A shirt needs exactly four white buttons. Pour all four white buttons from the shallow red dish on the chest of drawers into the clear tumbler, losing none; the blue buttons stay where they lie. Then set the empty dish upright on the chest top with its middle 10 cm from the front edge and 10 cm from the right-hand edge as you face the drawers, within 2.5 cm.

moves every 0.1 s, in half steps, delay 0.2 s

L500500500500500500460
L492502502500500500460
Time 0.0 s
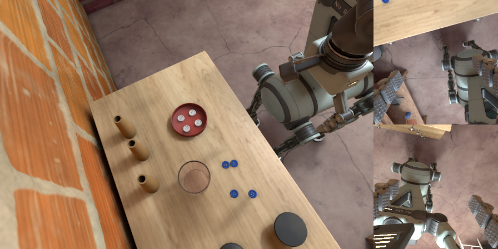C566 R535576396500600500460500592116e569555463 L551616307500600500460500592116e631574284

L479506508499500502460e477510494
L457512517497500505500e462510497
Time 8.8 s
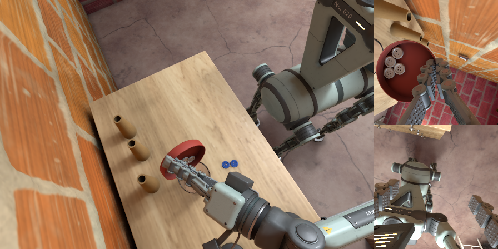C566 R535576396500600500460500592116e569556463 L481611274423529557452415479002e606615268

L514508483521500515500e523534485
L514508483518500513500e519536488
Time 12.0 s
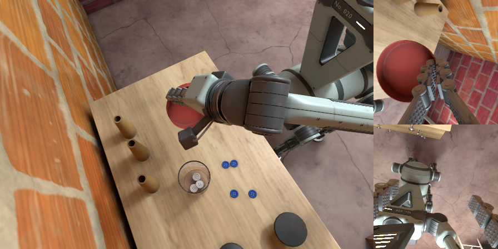C566 R535576396500600500460500592116e569555463 L482607313444569546432430522002e596592284

L493528575466508485500e465462575
L494532573467508487500e462474571
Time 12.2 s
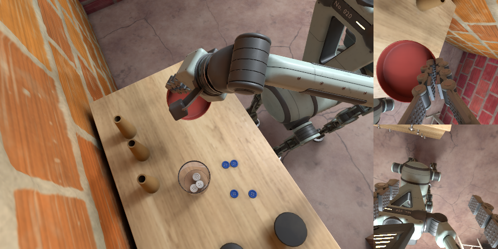C566 R535576396500600500460500592116e569555463 L481609321450578538429438533002e592588291

L495536570467506487500e463482573
L497542568467506487500e461486576
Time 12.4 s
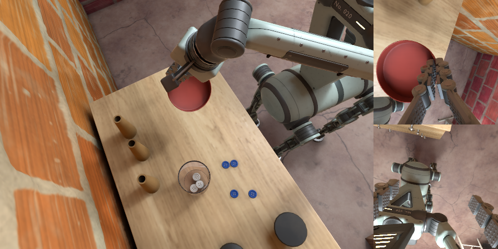C566 R535576396500600500460500592116e569555463 L480612330456585529426447542002e588583299

L497544568467508487500e462490578
L497548561467508487500e465496579
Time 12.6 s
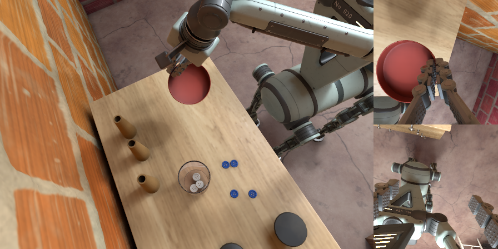C566 R535576396500600500460500592116e569555463 L479617338461590519425457551002e584581307

L498552559466508489500
L499558554466508489500
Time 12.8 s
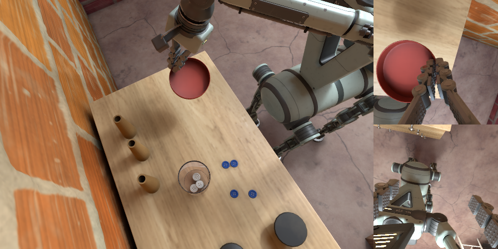C566 R535576396500600500460500592116e569555463 L479622345466594508425468558002e579580316

L499564552466506489500
L499572548473506491500
